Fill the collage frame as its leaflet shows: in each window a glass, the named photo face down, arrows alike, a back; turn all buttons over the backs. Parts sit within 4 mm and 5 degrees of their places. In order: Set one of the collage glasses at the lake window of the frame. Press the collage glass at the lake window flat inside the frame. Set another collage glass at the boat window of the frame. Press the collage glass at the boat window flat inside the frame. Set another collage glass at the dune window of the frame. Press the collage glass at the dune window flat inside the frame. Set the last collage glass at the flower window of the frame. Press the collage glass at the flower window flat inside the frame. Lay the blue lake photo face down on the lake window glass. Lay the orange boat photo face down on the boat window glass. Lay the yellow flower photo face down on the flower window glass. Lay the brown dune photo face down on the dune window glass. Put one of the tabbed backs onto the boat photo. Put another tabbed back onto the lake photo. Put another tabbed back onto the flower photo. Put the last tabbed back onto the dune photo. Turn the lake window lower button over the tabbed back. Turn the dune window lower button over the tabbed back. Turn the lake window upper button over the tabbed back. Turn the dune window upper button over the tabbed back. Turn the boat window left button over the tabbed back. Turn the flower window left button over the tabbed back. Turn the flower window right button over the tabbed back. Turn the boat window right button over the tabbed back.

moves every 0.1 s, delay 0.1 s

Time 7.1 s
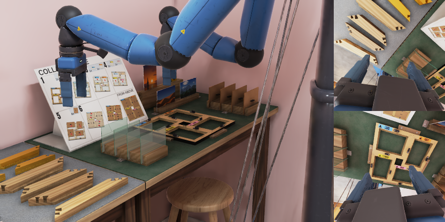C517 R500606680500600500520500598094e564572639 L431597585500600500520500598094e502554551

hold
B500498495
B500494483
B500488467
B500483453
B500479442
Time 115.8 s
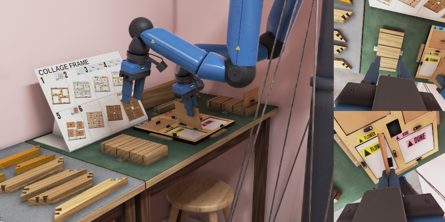C517 R520632660518597516575476562007e588571667 L469607621484598512560500580044e549576587

R502513502500497499500
R504509504500494500500
R507505507500488500500
R509501509500485500500
R509501509500488500500
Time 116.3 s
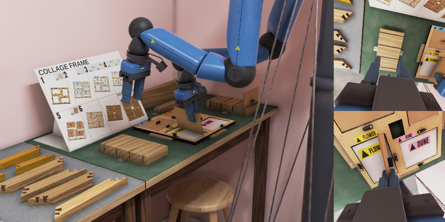C517 R521638662517597518567475570007e589572668 L469607621484598512560500580044e549576587

R507501507500493500537
R504501504500496500500
hold
hold
hold
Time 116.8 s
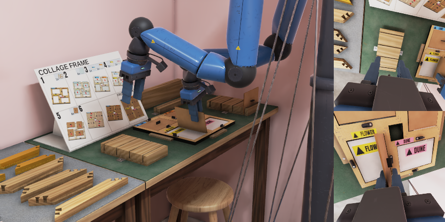C517 R524638665515597520558476578023e594573669 L469607621484598512560500580044e549576587

hold
R499500499
R496502494
R492504488
R488508484
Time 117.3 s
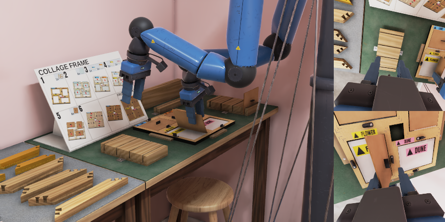C517 R524638664515597520558475578044e593573669 L469607621484598512560500580044e549576587

R487512483
R489514484
R491514487
R494512491
R496508494
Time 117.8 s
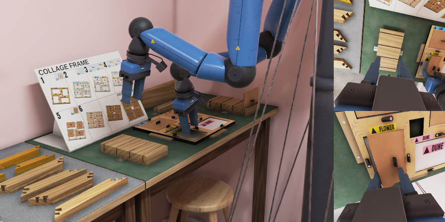C517 R518645656515597520558475578044e584570665 L469607621484598512560500580044e549576587

R496503495
R497500496
R498500497
hold
hold
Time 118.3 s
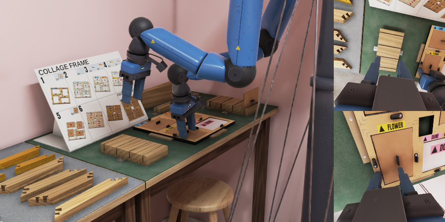C517 R516647653515597520558475578044e581568663 L469607621484598512560500580044e549576587

hold
R500490501
R502481502500502500500
R510475511499507501500
R521474521498513501500
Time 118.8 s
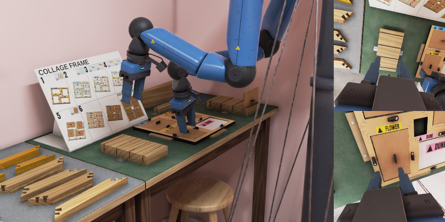C517 R516642654515597519560476577044e582569664 L469607621484598512560500580044e549576587

R531479533498520502500
R538486541498526502500
R541490545498528503500
R542492546498528504500
R542493545498529503500
